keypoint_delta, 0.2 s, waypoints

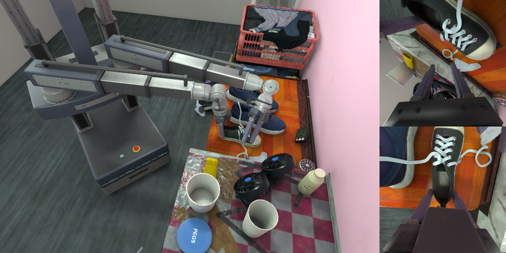R 156 880 641, 20 98 -6, -25 -1 -97, 50. L 249 827 554, -32 75 -58, 81 53 25, 40. Camera 912, -1 80 61, 100 1 0

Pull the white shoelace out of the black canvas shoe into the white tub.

R501500500497499495501501511 L523495525440485511517488483
